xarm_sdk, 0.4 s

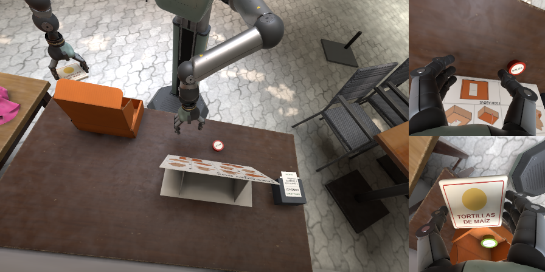R 547 -335 138, 6 -1 -100, -90 42 -6, 106, tips 0 -65 145, 23 58 147, 0 58 147, -23 58 146. L 557 279 110, 4 12 -99, -42 90 9, 81, tips 0 50 145, 23 -49 147, 0 -49 147, -23 -49 147. Base. Camera 999 395 883, -49 -4 -87, -36 92 16
right.set_servo_cartesian([546.6, -334.7, 138.3, -176.5, 1.2, -115.0])
right.set_gripper_position(714)
right.move_thumb(0.0, -65.1, 145.4)
right.move_index(23.0, 58.4, 146.8)
right.move_middle(0.0, 58.5, 146.9)
right.move_ring(-23.0, 58.4, 146.3)
left.set_servo_cartesian([556.7, 279.2, 110.2, 174.5, 5.3, -155.5])
left.set_gripper_position(547)
left.move_thumb(0.0, 50.3, 144.8)
left.move_index(23.0, -48.8, 146.8)
left.move_middle(0.0, -48.6, 147.0)
left.move_ring(-23.0, -48.6, 146.7)
base.move(0.0, 0.0, 0.0)

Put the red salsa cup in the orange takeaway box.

right.set_servo_cartesian([546.5, -334.6, 138.8, -176.5, 1.2, -115.0])
right.set_gripper_position(614)
right.move_thumb(0.0, -54.2, 147.4)
right.move_index(23.0, 52.9, 147.0)
right.move_middle(0.0, 52.9, 147.0)
right.move_ring(-23.0, 53.3, 146.8)
left.set_servo_cartesian([553.7, 379.0, 108.0, 174.2, 8.4, -149.4])
left.set_gripper_position(548)
left.move_thumb(0.0, 50.4, 144.7)
left.move_index(23.0, -48.4, 146.4)
left.move_middle(0.0, -48.1, 146.5)
left.move_ring(-23.0, -49.5, 146.7)
base.move(0.0, -0.1, 0.0)
